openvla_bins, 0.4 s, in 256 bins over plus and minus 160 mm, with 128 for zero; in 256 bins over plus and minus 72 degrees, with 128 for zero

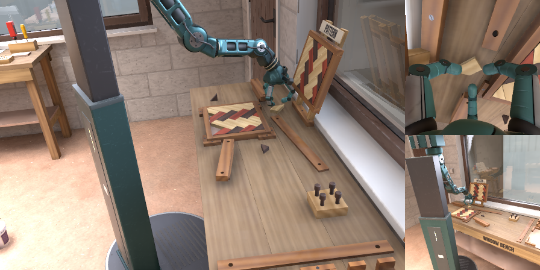R 297 -129 1505, 10 87 48, -99 6 10, 43, tips 0 -30 136, 26 15 137, -26 15 136. Base. Camera 1479, -10 -87 -48

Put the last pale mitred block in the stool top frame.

129 136 133 128 128 128 76 128 128 128 128 128 128 128 128 128 128 128 128
